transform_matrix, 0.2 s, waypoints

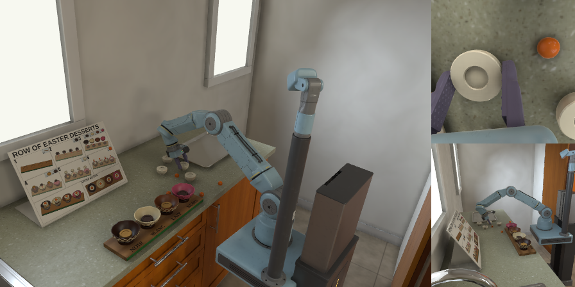R 621 -23 32, -42 -9 -90, -19 98 -1, 51. Base. Camera -422 1034 884, 56 -71 -43, -76 -64 7
matrix: -0.887 -0.189 -0.421 0.621 -0.167 0.982 -0.087 -0.023 0.429 -0.007 -0.903 0.032; gripper: 0.051
base: 0.000 0.000 0.000

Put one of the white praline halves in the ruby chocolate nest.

matrix: -0.888 -0.199 -0.415 0.621 -0.181 0.980 -0.083 -0.022 0.424 0.001 -0.906 0.033; gripper: 0.047
